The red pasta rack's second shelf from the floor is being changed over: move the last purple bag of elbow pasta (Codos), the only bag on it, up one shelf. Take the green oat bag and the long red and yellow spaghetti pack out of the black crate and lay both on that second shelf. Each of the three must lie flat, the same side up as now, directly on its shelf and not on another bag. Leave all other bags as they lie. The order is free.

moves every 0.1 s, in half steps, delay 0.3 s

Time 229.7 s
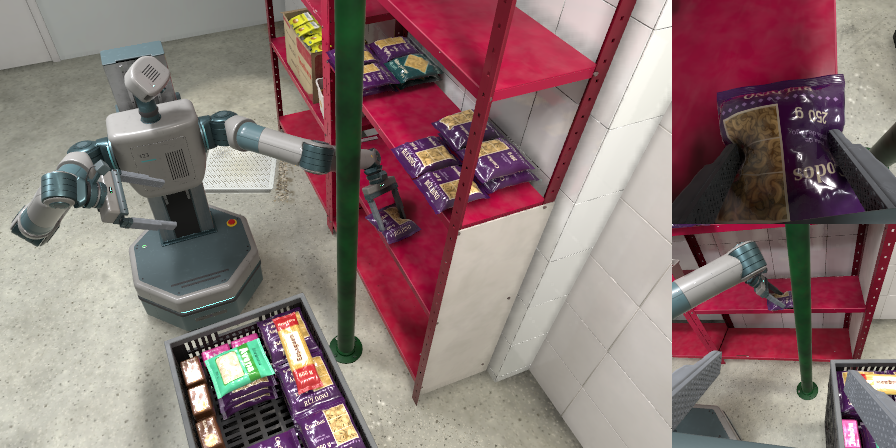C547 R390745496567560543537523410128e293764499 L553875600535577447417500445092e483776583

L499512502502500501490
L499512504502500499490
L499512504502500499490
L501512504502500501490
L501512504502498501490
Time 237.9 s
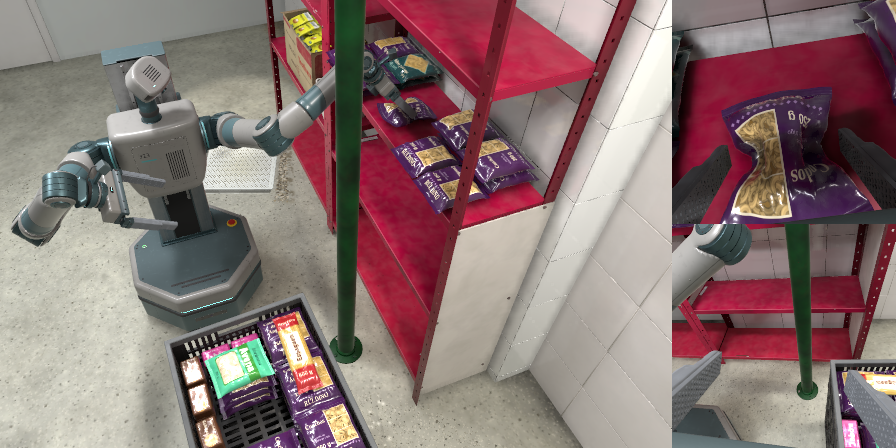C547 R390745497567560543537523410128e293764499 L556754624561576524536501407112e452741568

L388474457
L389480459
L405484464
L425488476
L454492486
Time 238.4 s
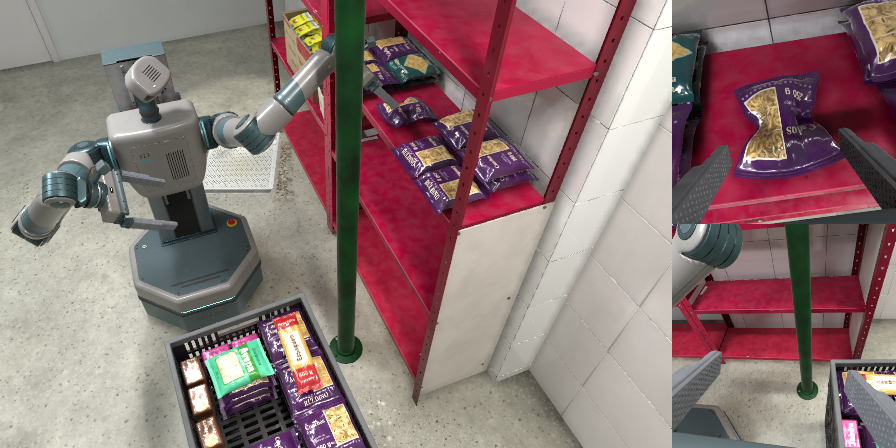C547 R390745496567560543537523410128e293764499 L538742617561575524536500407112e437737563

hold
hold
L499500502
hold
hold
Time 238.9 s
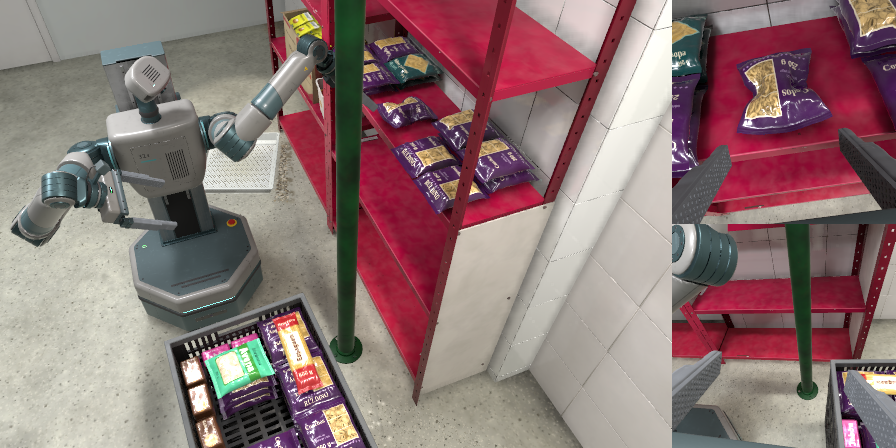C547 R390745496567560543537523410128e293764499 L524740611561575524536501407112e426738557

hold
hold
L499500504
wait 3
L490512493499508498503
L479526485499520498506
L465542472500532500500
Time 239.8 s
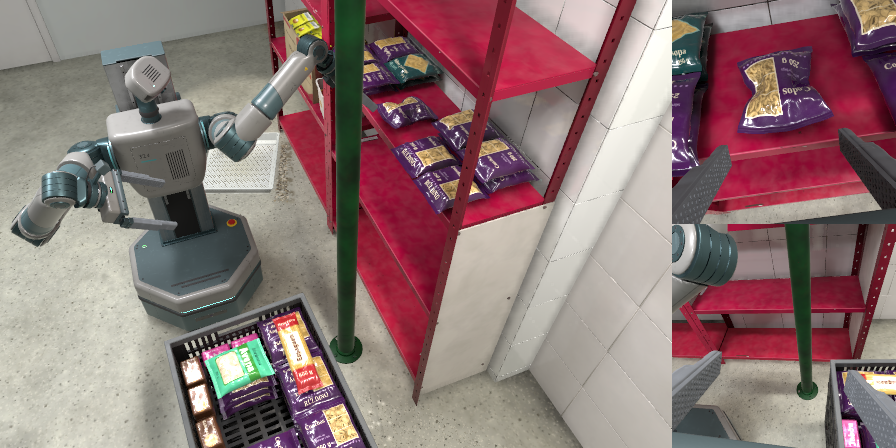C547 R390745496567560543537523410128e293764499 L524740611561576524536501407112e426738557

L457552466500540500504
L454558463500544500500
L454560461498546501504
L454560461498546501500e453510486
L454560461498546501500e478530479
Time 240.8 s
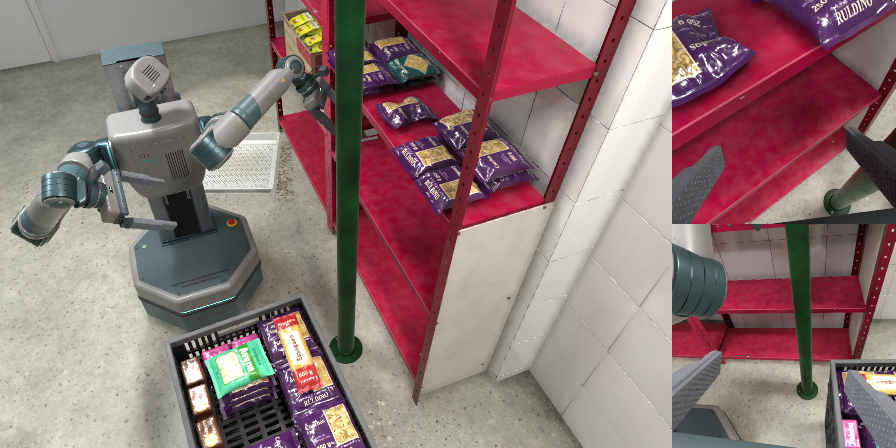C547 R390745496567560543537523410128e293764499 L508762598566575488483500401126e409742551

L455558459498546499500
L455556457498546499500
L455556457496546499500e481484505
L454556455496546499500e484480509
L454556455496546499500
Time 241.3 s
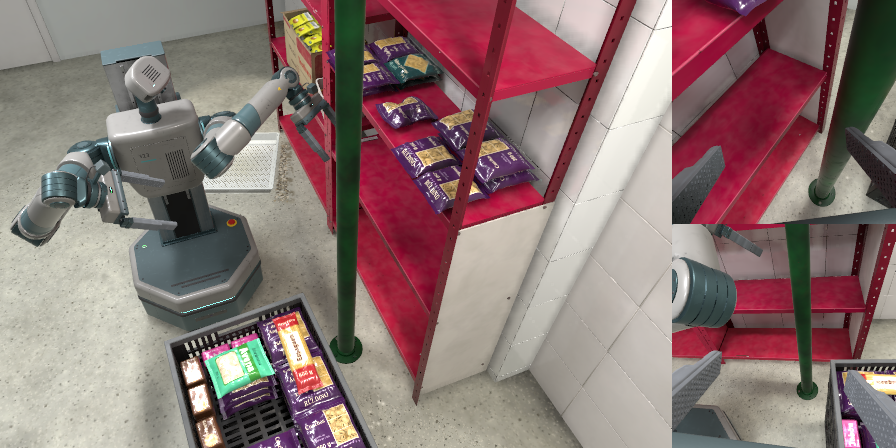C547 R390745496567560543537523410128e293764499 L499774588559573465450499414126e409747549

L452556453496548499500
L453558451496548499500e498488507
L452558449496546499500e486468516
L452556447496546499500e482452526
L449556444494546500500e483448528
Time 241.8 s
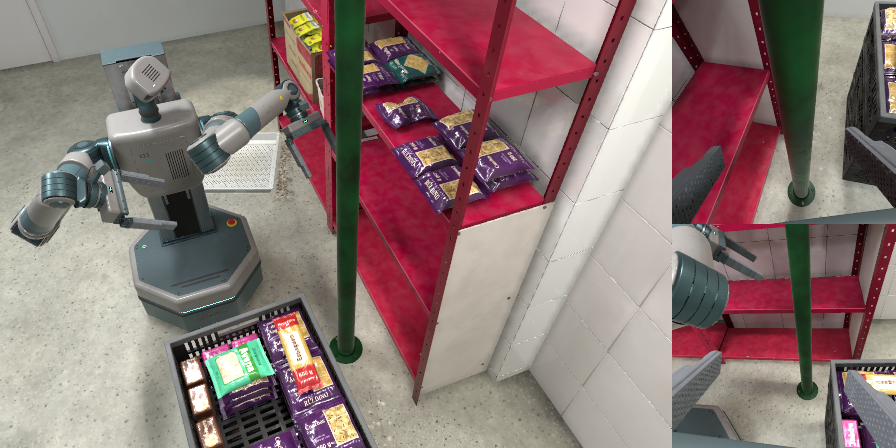C547 R390745496567560543537523410128e293764499 L489787578544571445423498436126e407744550

L447558438494546502500e490450530
L446560432494546502500e493450533
L443560424494546500500e496446537
L441562417494546500500e499454534
L441562409496546499500e505468526
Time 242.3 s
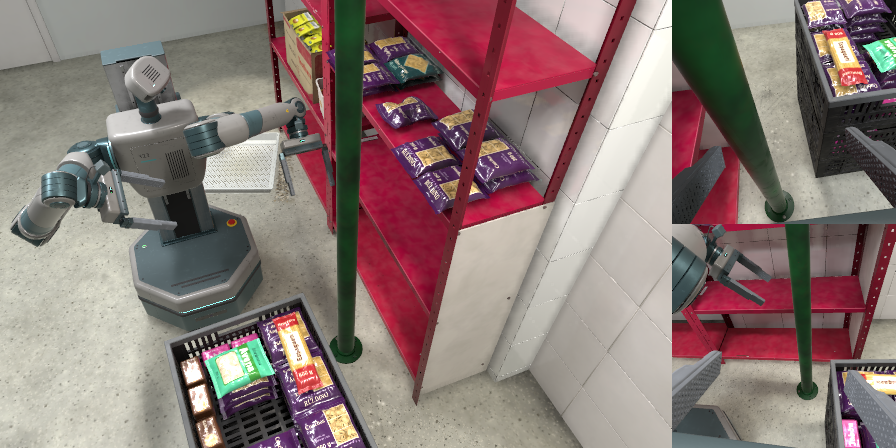C547 R390745496567560543537523410128e293764499 L479800565522568430406496466126e405735555

L440562398496546501500e504490507
L442560392496544501500e500520485
L445556387496540501500e491542467
L450552381498538501500e482556459
L454548380500536500500e480558458
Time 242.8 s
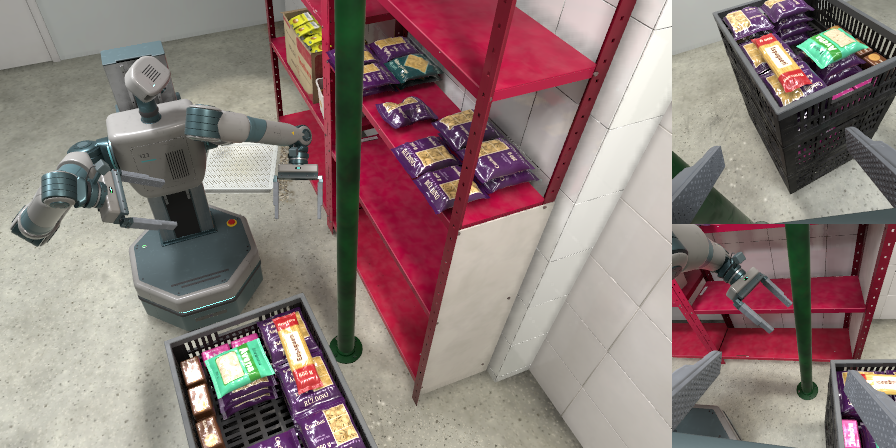C547 R390745496567560543537523410128e293764499 L466814545497565424400496501126e405726561

L459544376499534498500e481558462
L463540375501534498500
L465538375501532498500e497542476
L466534372503532497500e508530483
L468532372503530495500e514534482
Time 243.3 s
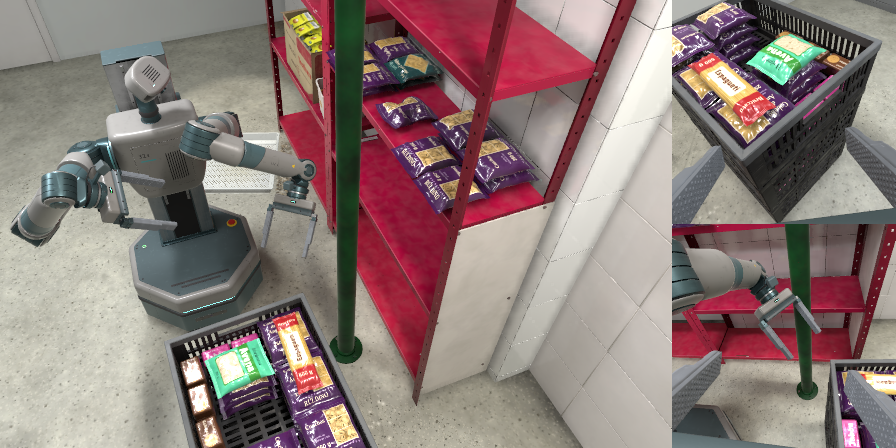C547 R390745496567560543537523410128e293764499 L456825519476565428404496529126e401736554

L470528371503530495500e512546476
L471528373503530495500e515560471
L470526371503528495500e517568470
L469526374504528493500e520580467
L467526374504528493500
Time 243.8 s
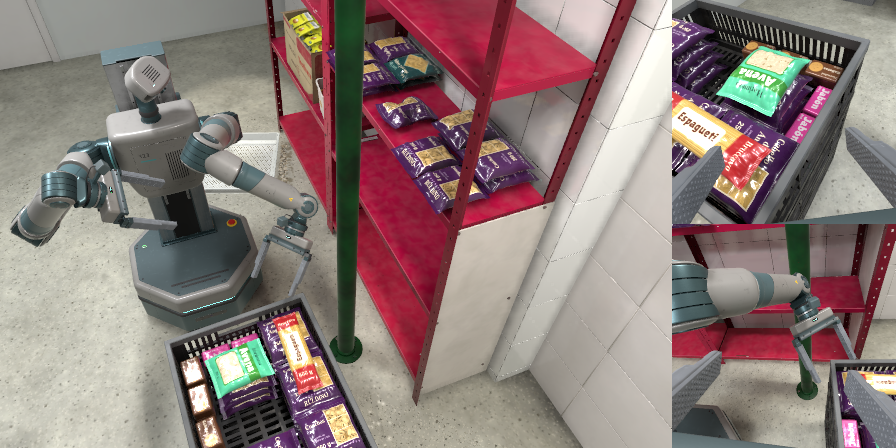C547 R390745496567560543537523410128e293764499 L448832491460568438414497551126e402744550

L463524375504530493500
L466522385502528493500
L466520395501524496500
L468518409501520496500
L471516421501518496500
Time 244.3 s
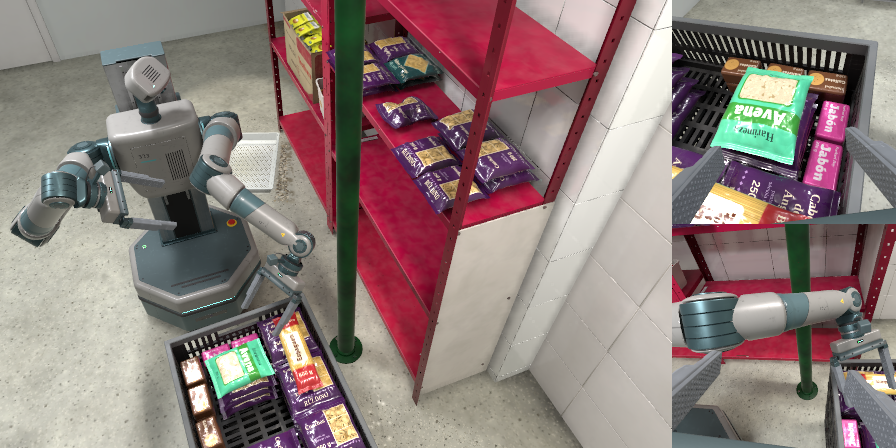C547 R390745496567560543537523410128e293764499 L440838464450572451428498570126e407759544

L479512441501514496500
L489508468
L497504488
hold
hold
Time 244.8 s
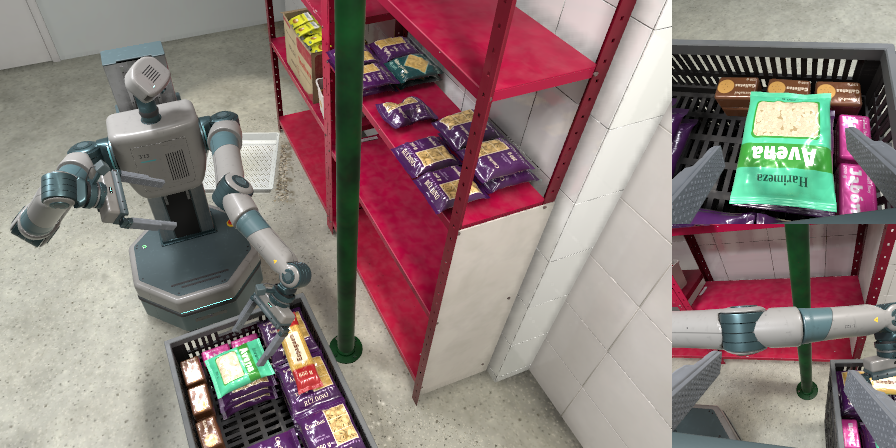C547 R390745496567560543537523410128e293764499 L434841446446574460440499580126e420776542

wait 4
L499498504
hold
hold
L484516496
L469534486
L457552479499500498500
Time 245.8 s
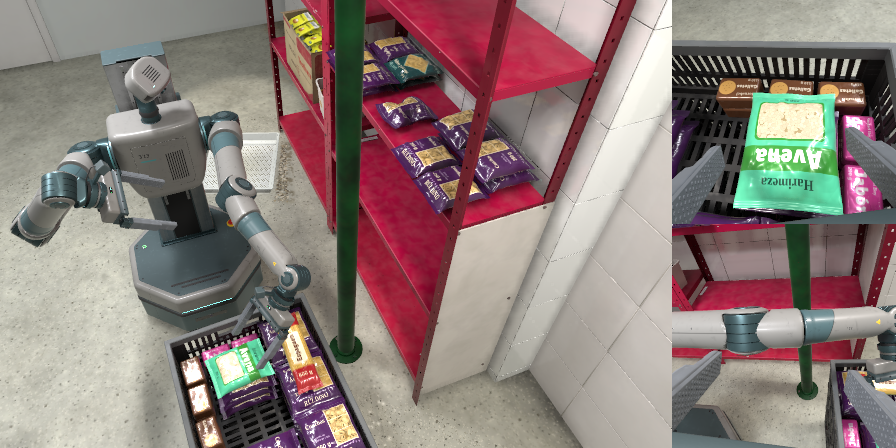C547 R390745496567560543537523410128e293764499 L434842445446574460440499580126e422779542

L459558478
L469560486
L479558493
L489556499
L494556502
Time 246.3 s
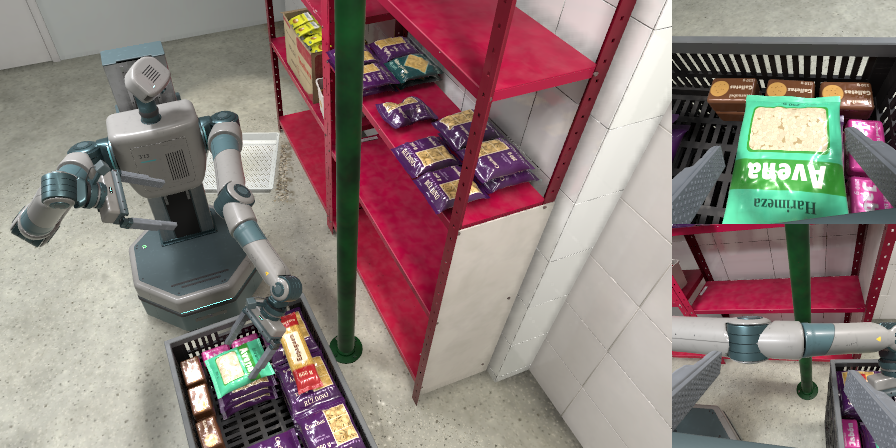C547 R390745496567560543537523410128e293764499 L427851441447575460440500580126e420784541

L499554502
L499550504
L499534504
hold
hold
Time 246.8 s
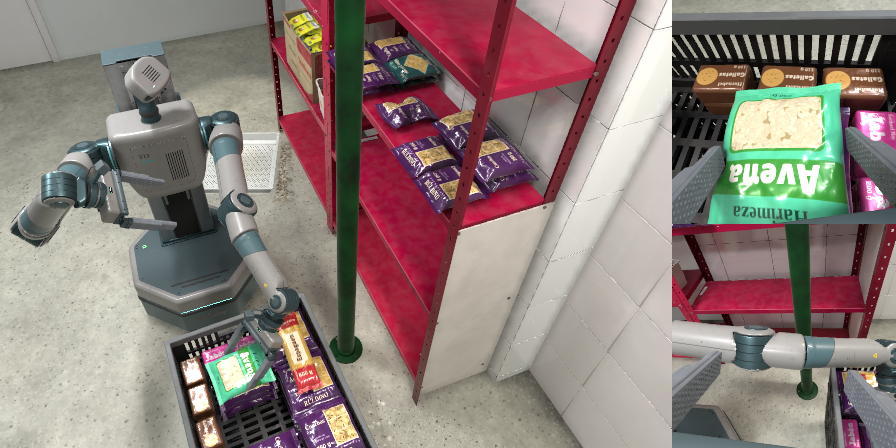C547 R390745496567560543537523410128e293764499 L425863440447574460440500580126e421793540

L498500507500500500460
L498500507500500500460
L498500507500500500460
L498498507500500500490
L500498506502500501490
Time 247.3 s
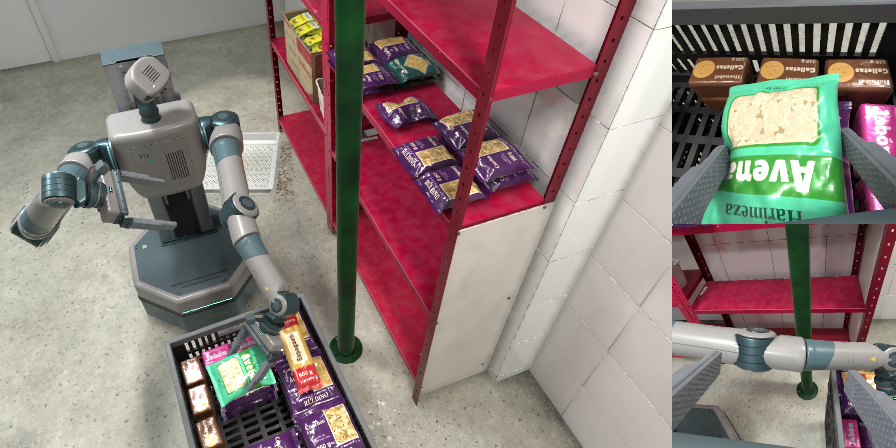C547 R390745496567560543537523410128e293764499 L426867440447574459440501580100e422797541

L499498504502500501490
L499500504502500499490
L497500505500500500500
L498500507500500500497
hold
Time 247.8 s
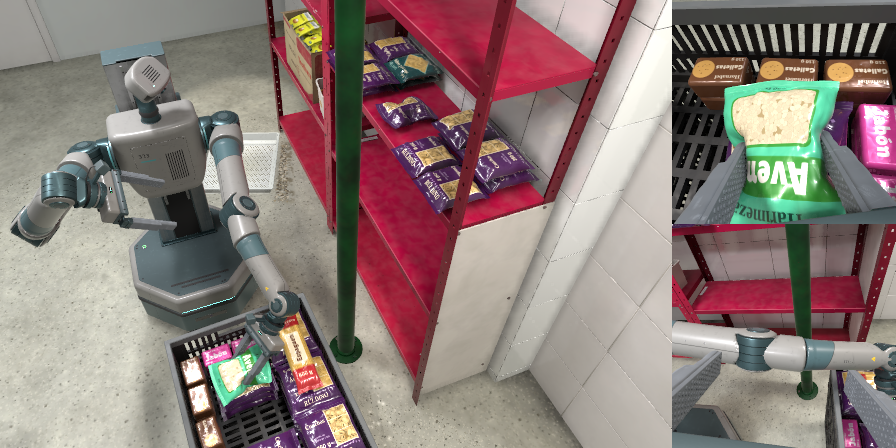C547 R390745496567560543537523410128e293764499 L426867440447574460440500580070e423797541

hold
hold
L497478505
L497456505
L497430503
L497414505
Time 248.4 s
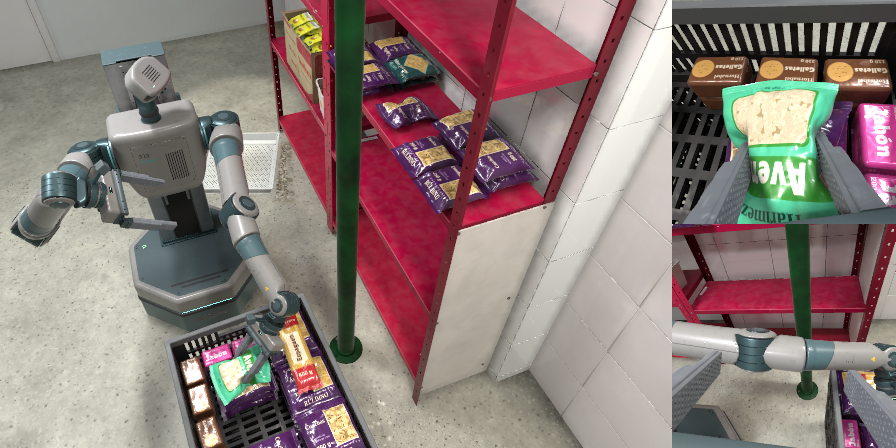C547 R390745496567560543537523410128e293764499 L426867440447574459440500580061e422797541

L502404506500502500497
L505402511500502500496
L515400517
L521400523500500500497
L523414523
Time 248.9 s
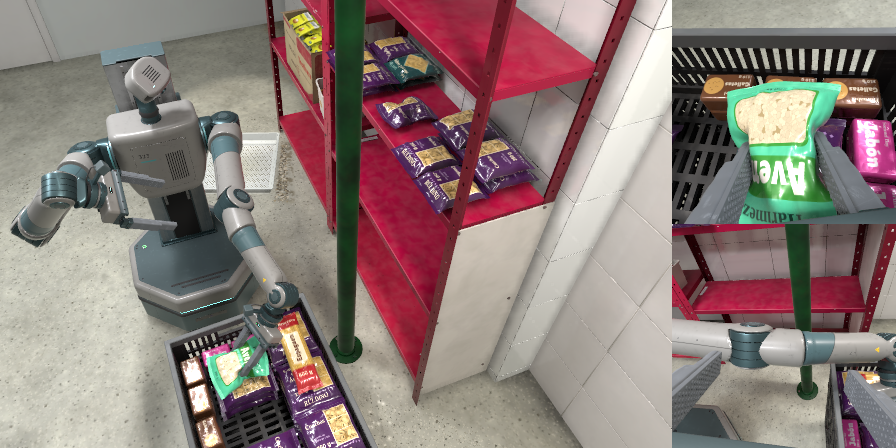C547 R390745496567560543537523410128e293764499 L425854440447574460440500580059e419787540

L520432519500500500497
L513460515
L507480509501500502497
hold
hold
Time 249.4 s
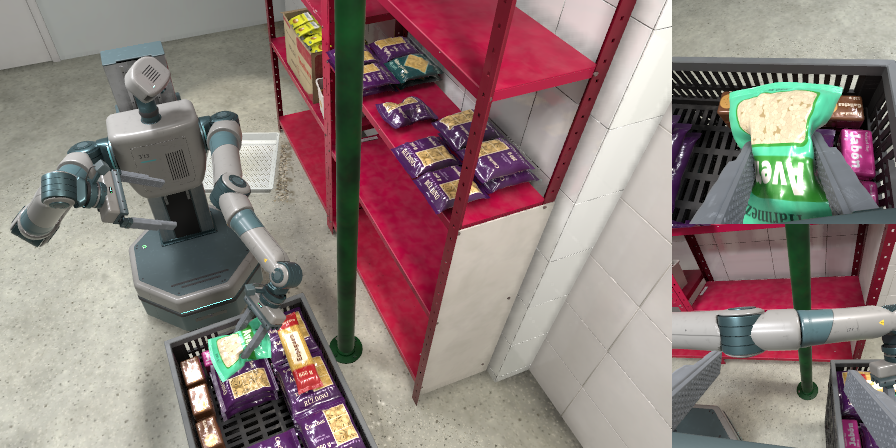C547 R390745496567560543537523410128e293764499 L429835443447575460440500580054e419775541

L499496504500500500497
hold
hold
L499496504498500501500
L499496504498500501497
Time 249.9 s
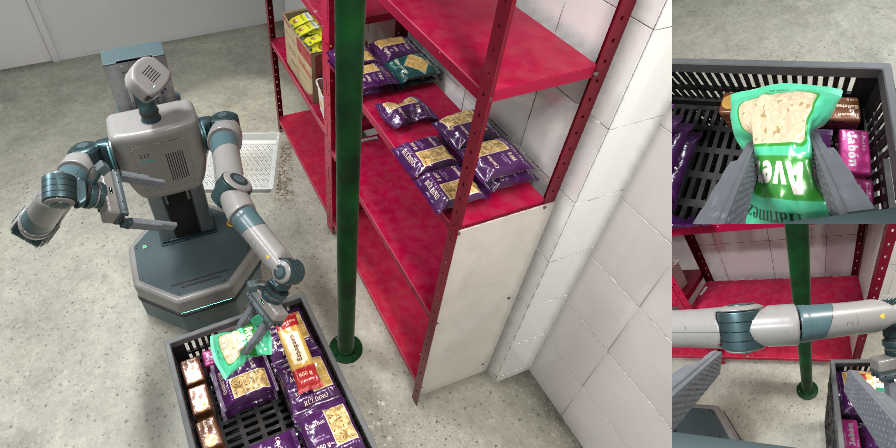C547 R390745496567560543537523410128e293764499 L430833444446575461440499580051e420774542

L508496514498498501496e489504499
L526496534496492501500e472482497
L549494563496486501500
L567492589496480501500
L572492609499476502500
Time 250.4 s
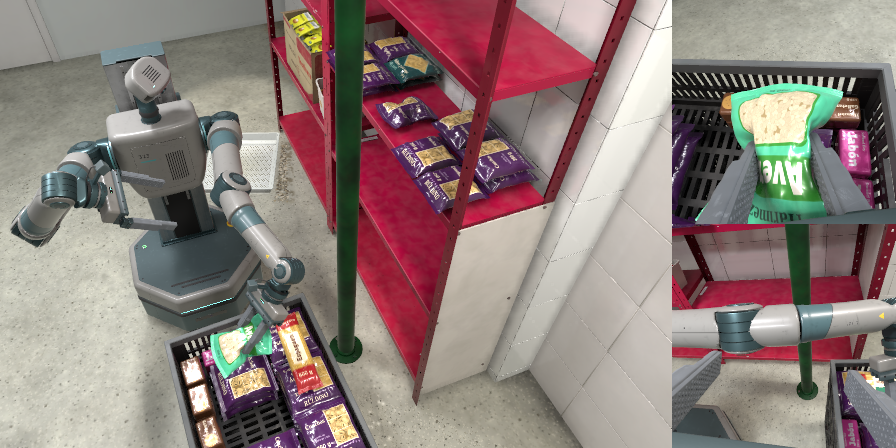C547 R390745496567560543537523410128e293764499 L431833444446574460440500580048e419774542

L571494619499474502500
L567494627501472502500
L559494629502470499500
L552494633504468499500
L546494635504468501500
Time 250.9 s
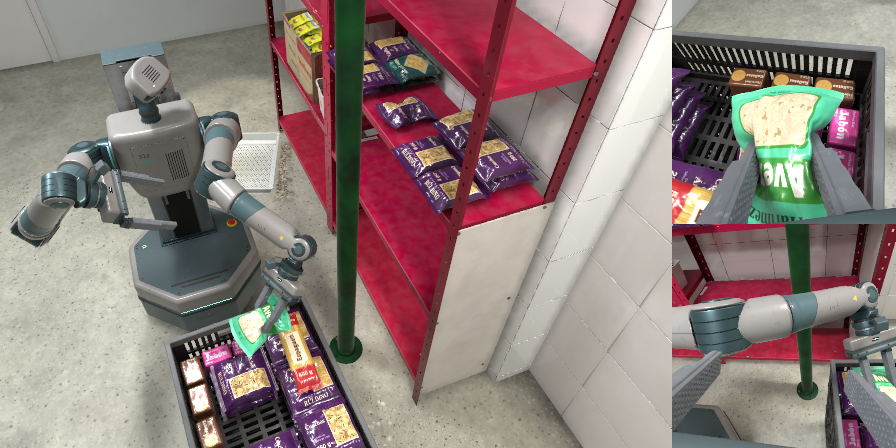C547 R390745496567560543537523410128e293764499 L444833462452572450429501570048e408762543

L540494636504466501500e480456516
L535494640506464500500e492434529
L529494641508464498500e499412542
L524492643510464497500e506402552
L522492643512462499500e513396563
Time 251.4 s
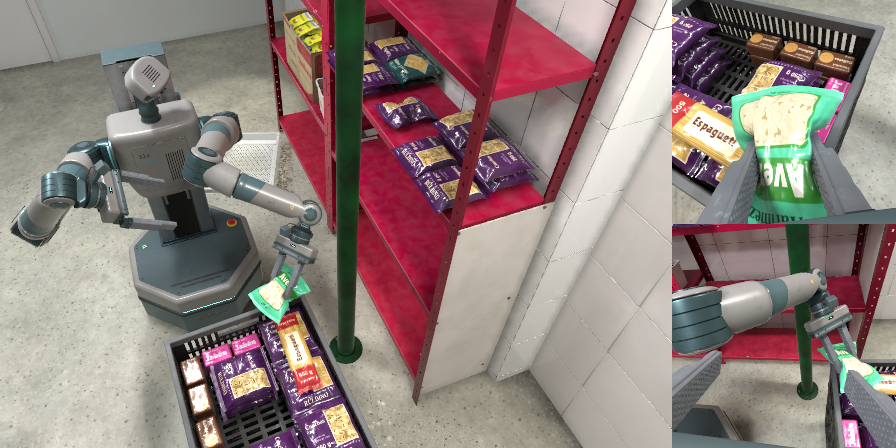C547 R390745496567560543537523410128e293764499 L455832489465572440414500551048e401752546

L520492644515460500500e513400567
L518490645516458500500e512404571
L520490644518458499500e503420563
L521490642518458499500e504426565
L524490637521458500500e499442554
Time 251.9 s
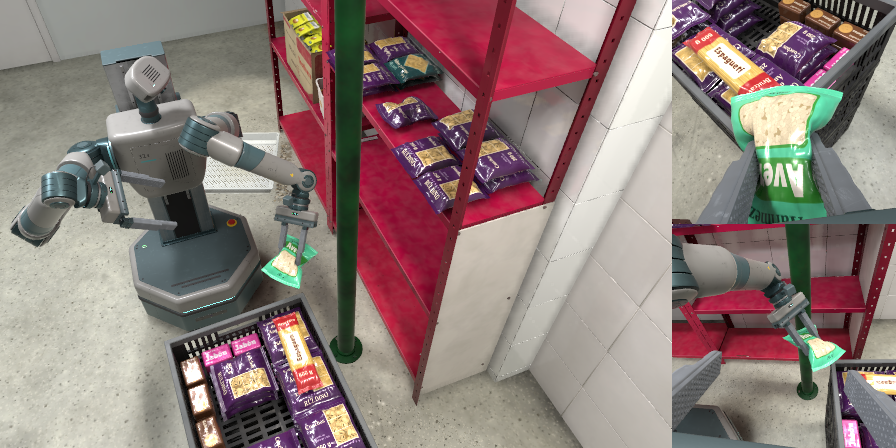C547 R390745496567560543537523410128e293764499 L461831519484576437403499524048e402731557

L527490632521456502500e493458541
L531490626521456502500e491474526
L535492619519456503500e496486516
L540492613518456503500e505490511
L547496609516454504500e517494508
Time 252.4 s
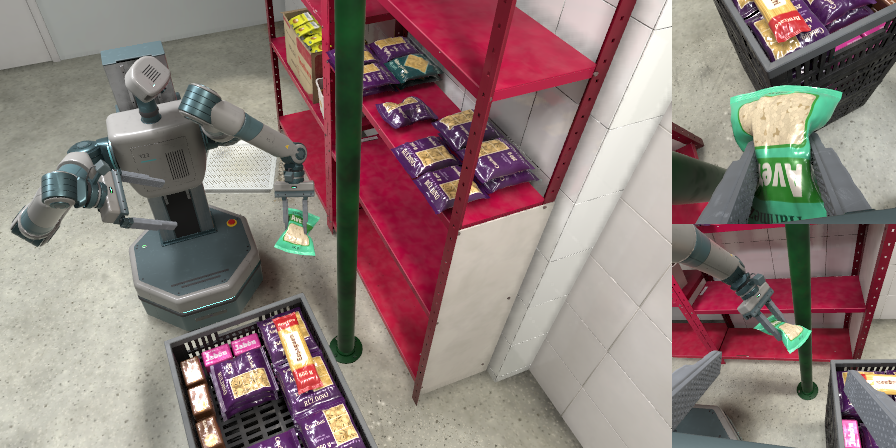C547 R390745497567560543537523410128e293764499 L466829549503584446400498492048e402716571

L555498605514454504500e529498506
L560502602511452503500e540502503
L564506596507452502500e552506502
L557506577504460501500e548508499
L534504547e531508498
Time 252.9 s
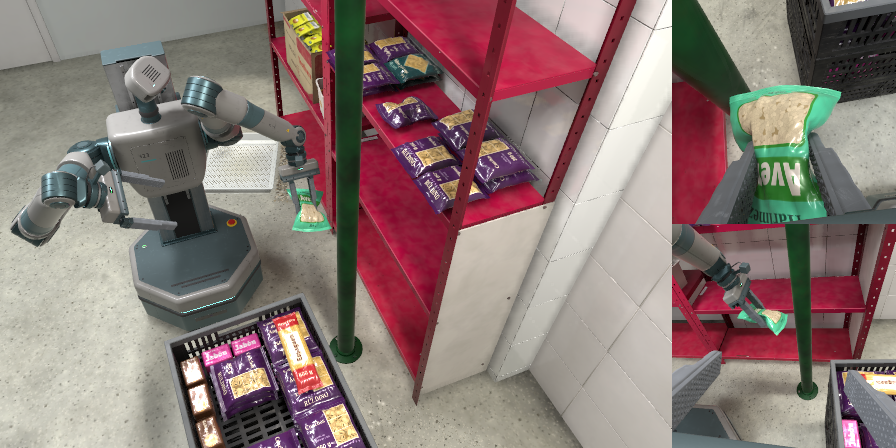C547 R390745496567560543537523410128e293764499 L474828573516590459408498460048e405713574

L514500521502490499500e509506495
Le498504494
hold
hold
hold
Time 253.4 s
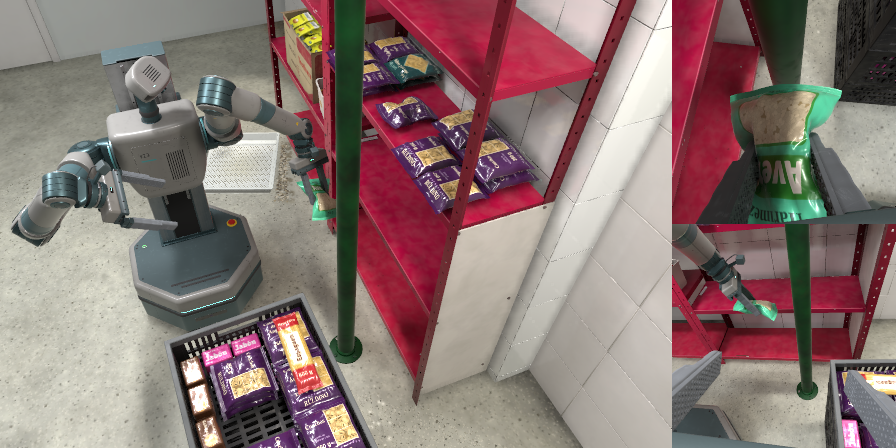C547 R390745496567560543537523410128e293764499 L484830586524591467421499439048e413713575

hold
L499496498
hold
hold
hold
hold
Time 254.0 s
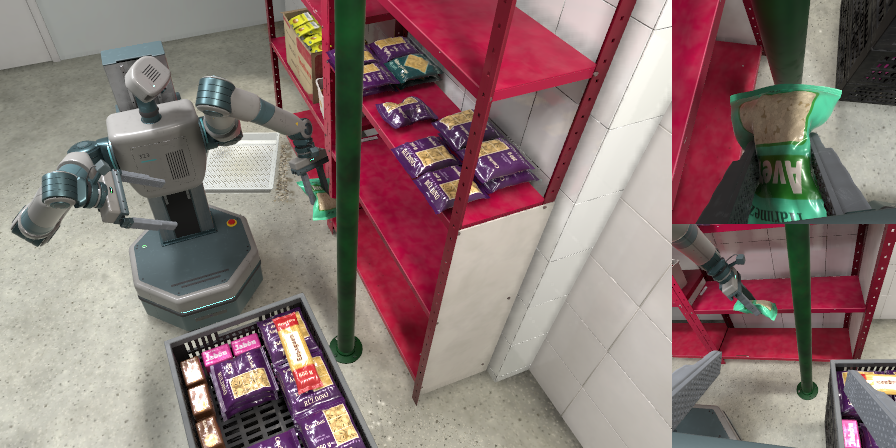C547 R390745496567560543537523410128e293764499 L484830586524591467421499439048e413713575

L525504528499484498500
L549510555499468498500e550510500
L569516574499456498500e570516505
L576520576497454497500e576520504
L576522576496452495500e575526500
L573522575498452492500e570532499
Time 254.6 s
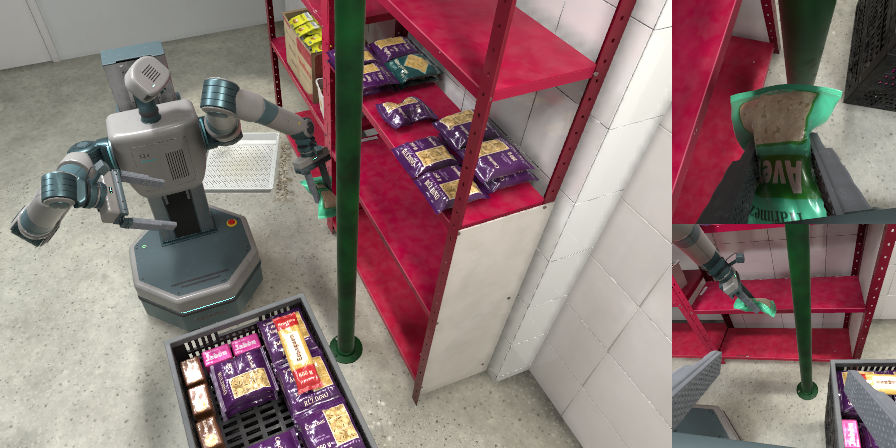C547 R390745496567560543537523410128e293764499 L489831591528591470428499430048e416714575

L571522574497452490500e565534496
L568524572497454490500e564540492
L566524573497454488500e561544489
L564526571499454488500e559550488
L560526572499454488500e556552484
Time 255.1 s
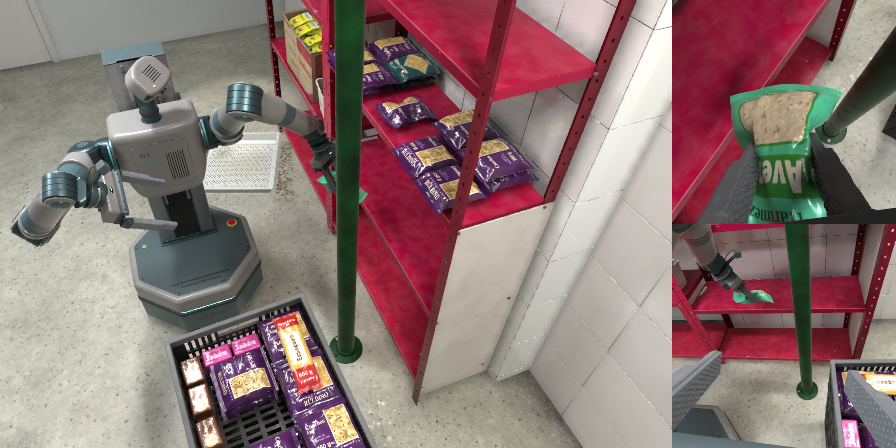C547 R390745496567560543537523410128e293764499 L506836607540589480457499410048e433719576

L557528571499454488500e553556483
L555528572500454485500e549560482
L555530572500454485500
L554530572503454487500
L554530572503454487500
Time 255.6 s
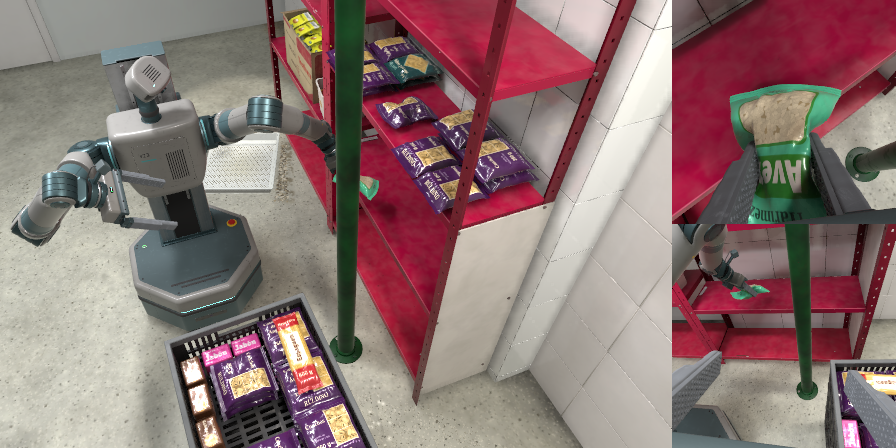C547 R390745497567560543537523410128e293764499 L520843622551586494489500401048e446728575

L552532575504454486500e544570486
L553534577504454486500e548574493
L556538580504454486500e551574498
L560542581504456486500e555578503
L563552578505462488500e559582510
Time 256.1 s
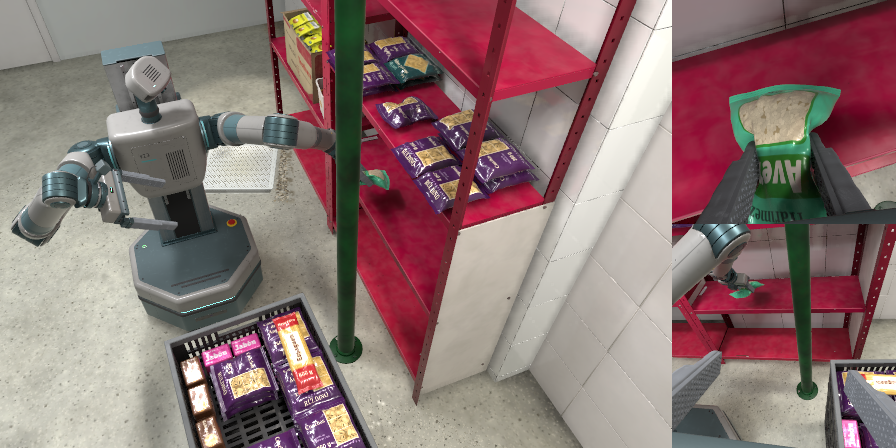C547 R390745496567560543537523410128e293764499 L532851638558580515524501403048e457742572

L561560568506472490500e558586513
L542568546505482495500e544596502
L521570523e524608483
L504562507501498498500
L499550502
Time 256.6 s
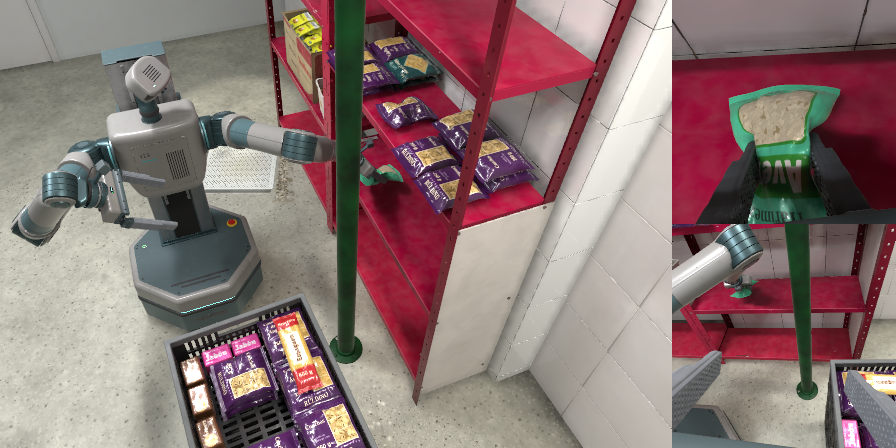C547 R390745497567560543537523410128e293764499 L545862654557575533550501413048e470758574

L498530501e497556482
Le497530490
hold
L498500501
hold
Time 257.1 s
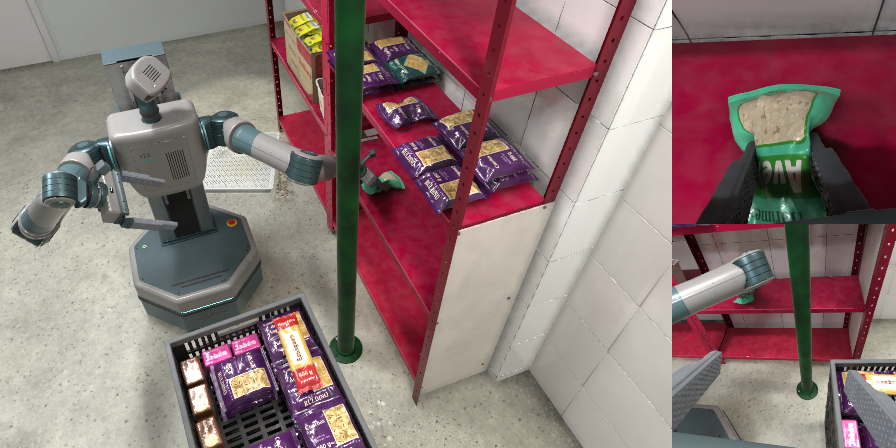C547 R390745496567560543537523410128e293764499 L547874656557574536552501415048e473776571

hold
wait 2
L498500501498500501540
L500502500498500501540
L498498499496500501540
L493474496498500499524
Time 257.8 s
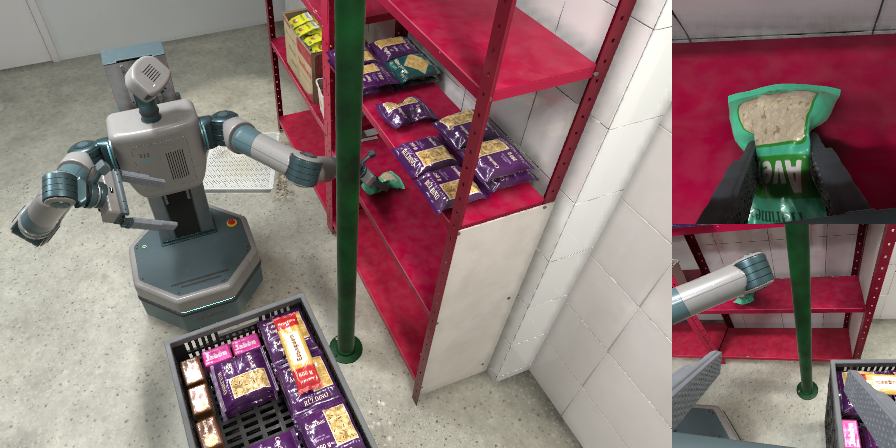C547 R390745497567560543537523410128e293764499 L547874656557574536552501415048e473778570

L486448494
L475426486e468428488
L462418477e457414487
L438428463
L418442450
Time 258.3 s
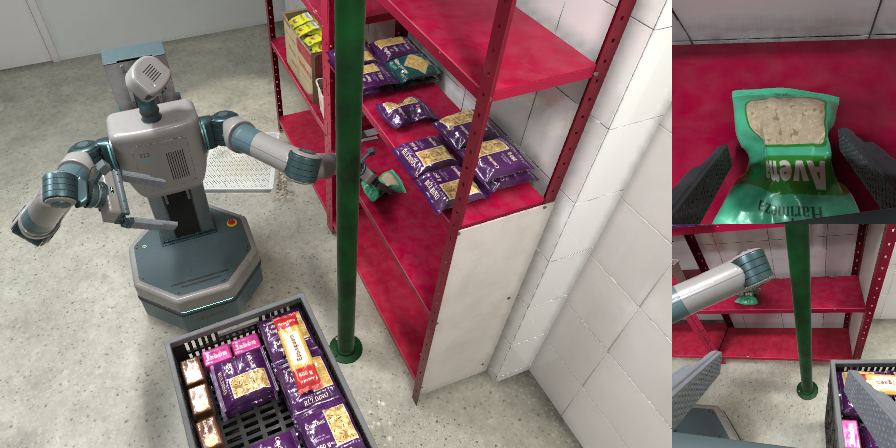C547 R390745497567560543537523410128e293764499 L546870655557574535552500415112e472775570

L401456443e402458438
L398464441e399462443
L411472448
L428480460
L458488476
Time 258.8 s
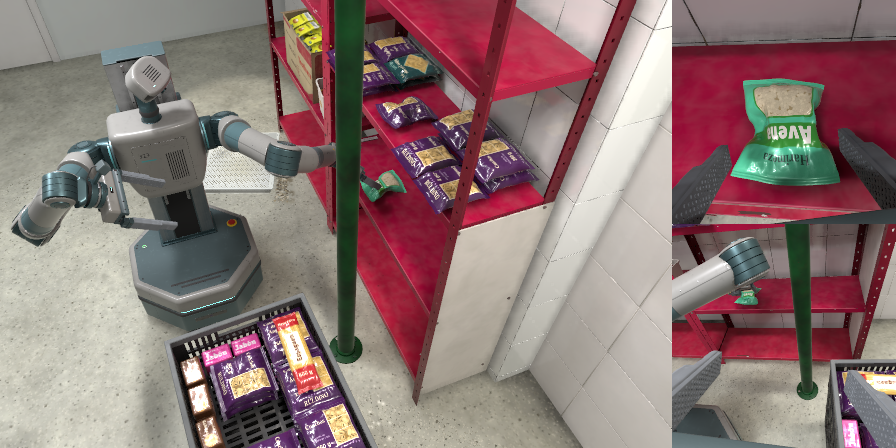C547 R390745496567560543537523410128e293764499 L531857645558574534552499414112e458761563

L478494489
hold
L498500501
hold
hold
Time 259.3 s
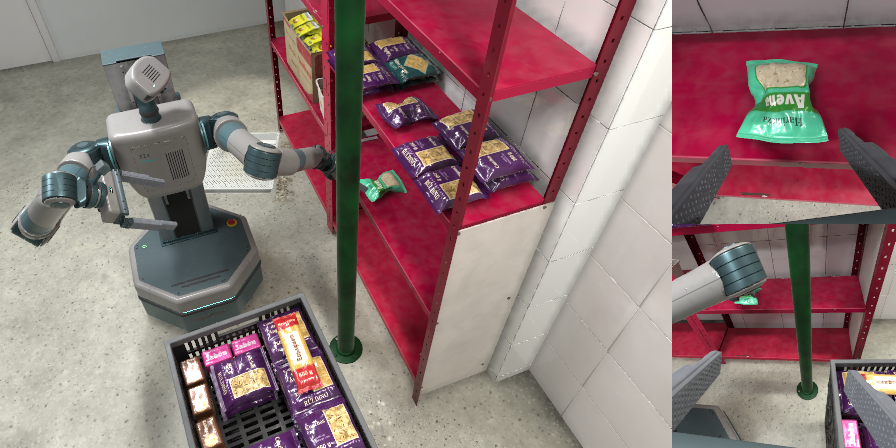C547 R390745496567560543537523410128e293764499 L519853639558574535552500415112e444757555

L492502479499510502497
L483504453497520505493
L472506423496532507500e450500477
L463508406496538507496e439496474
L460508393496544509500e433490477
L457506390495544512500e432484482
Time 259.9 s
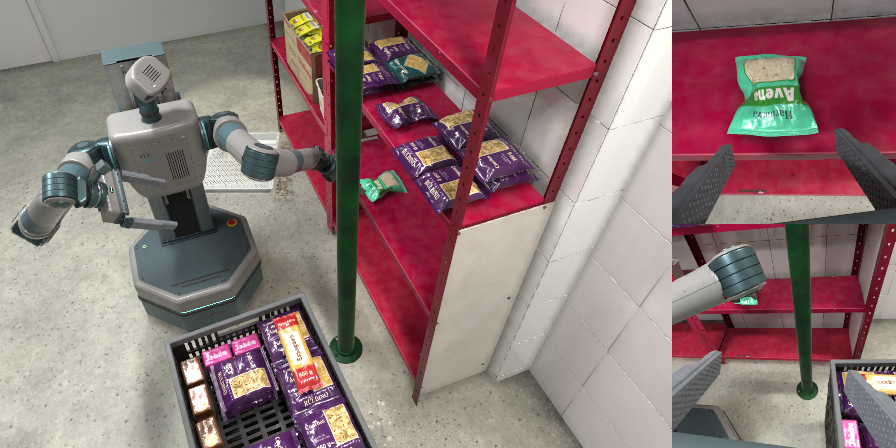C547 R390745497567560543537523410128e293764499 L518854634558576530546500411105e442757554

L456502388496546514500e434472487
L453498386496544514500e434460496
L451494385496544516500e437448505
L447488384497542518497e437436513
L438482382497542519500e434422525
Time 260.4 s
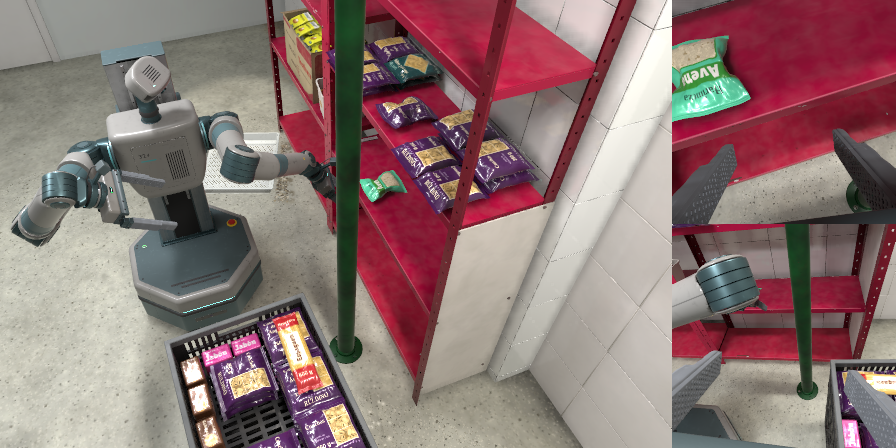C547 R390745496567560543537523410128e293764499 L509856610558581509515500401101e428754550

L432474382498540521500
L423472382498538521500
L421472383500536521500e436416545
L427474379502536520500
L436478377503538518500e464438541
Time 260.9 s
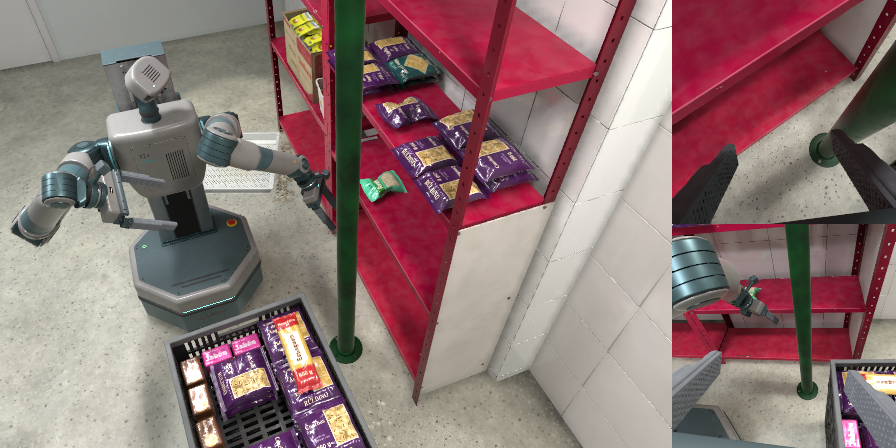C547 R390745496567560543537523410128e293764499 L496853585547588491485498401098e413741553

L453482370502540514500e485452535
L468486366501542512500e497474519
L482490362501544510500e505498503
L490492361502544508500e506520486
L496494362502544506500
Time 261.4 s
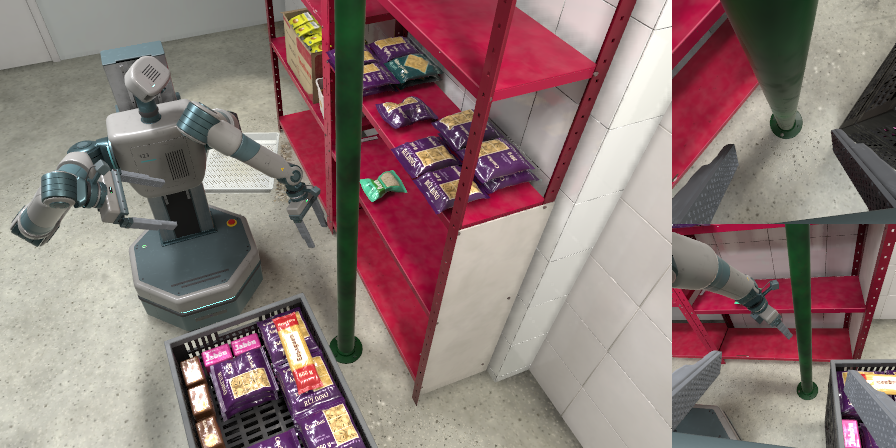C547 R390745496567560543537523410128e293764499 L482848558532593482458497409098e401726561

L496494360501544502500
L496494360498544501500
L492492361496542499500
L490492360495540495500
L486492361492538494500
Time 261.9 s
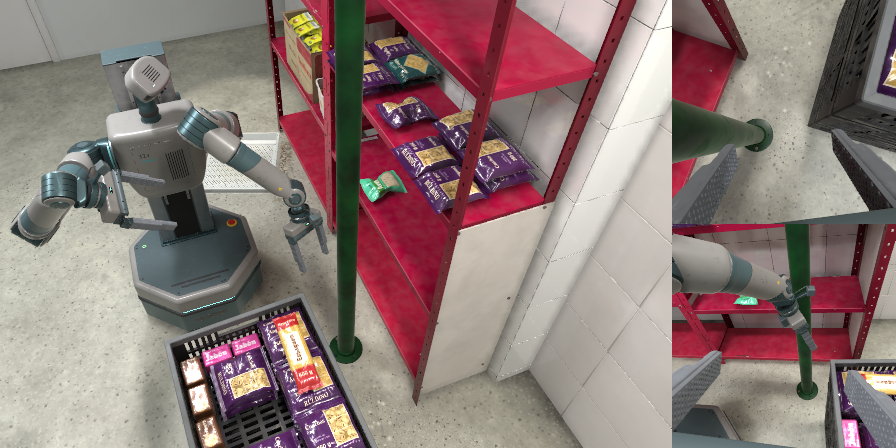C547 R390745496567560543537523410128e293764499 L480847528520595476431496428098e401729559

L481490360490538493500e514538477
L479490360488536493500e519536480
L475488360487534491500
L469488361485532492500
L465486362483532490500
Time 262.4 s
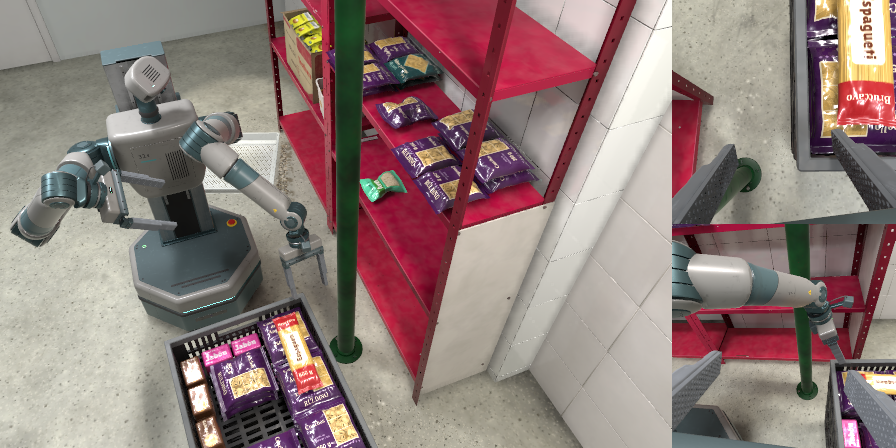C547 R390745496567560543537523410128e293764499 L477845497515593467413497451098e402737554

L465486367481530491500
L468488384483524492500e506548477
L473490410486518494500e500548477
L481492447491512496500e495536483
L491494476
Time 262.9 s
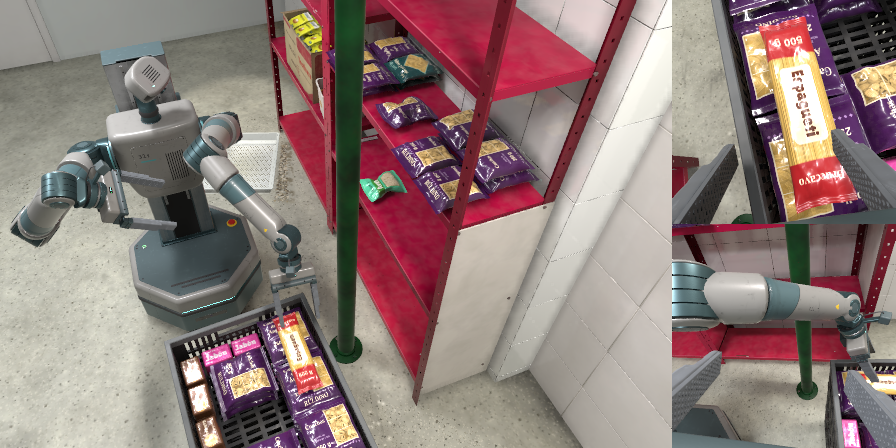C547 R390745496567560543537523410128e293764499 L471843468512589455404499473098e404745549

L498496494
hold
hold
hold
hold
